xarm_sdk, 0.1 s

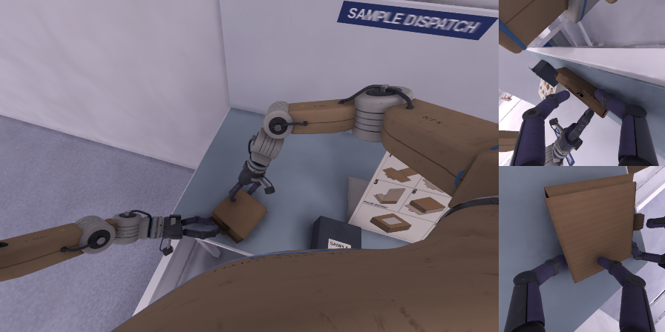R 346 -81 39, -10 36 -93, -26 89 37, 49, tips 0 -33 146, 0 32 146. L 275 34 31, -16 -89 -43, 73 19 -66, 39, tips 0 29 146, 0 -27 147. Base. Head -18 57. Camera 82 -21 644, 51 -17 -84, -31 -95 0
right.set_servo_cartesian([345.9, -81.0, 39.3, 158.3, 0.0, -163.9])
right.set_gripper_position(331)
right.move_thumb(0.0, -33.4, 146.2)
right.move_index(0.0, 32.3, 146.2)
left.set_servo_cartesian([275.2, 34.4, 31.1, -123.0, 38.6, 148.1])
left.set_gripper_position(262)
left.move_thumb(0.0, 28.7, 146.2)
left.move_index(0.0, -26.9, 146.9)
base.move(0.0, 0.0, 0.0)
head.move(-17.9, 57.0)

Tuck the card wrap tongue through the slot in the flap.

right.set_servo_cartesian([344.8, -80.7, 35.3, 158.8, -0.1, -163.9])
right.set_gripper_position(321)
right.move_thumb(0.0, -32.2, 146.1)
right.move_index(0.0, 32.2, 148.1)
left.set_servo_cartesian([275.7, 33.8, 33.9, -122.5, 39.1, 146.4])
left.set_gripper_position(242)
left.move_thumb(0.0, 25.6, 146.4)
left.move_index(0.0, -27.2, 147.1)
base.move(0.1, 0.0, 0.0)
head.move(-17.8, 57.0)
